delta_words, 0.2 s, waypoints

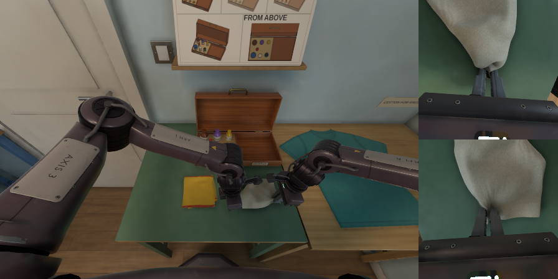R 264 619 240, -14 99 0, 0 0 100, 6. L 92 620 228, 15 99 1, 8 0 -100, 8. Base. Head 0 48. Camera 1434, 0 74 67, 100 0 0

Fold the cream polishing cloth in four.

R left 1 down 2 away 1 tipaway 0 close 1 L left 2 down 2 tipaway 0 close 1 B499500500
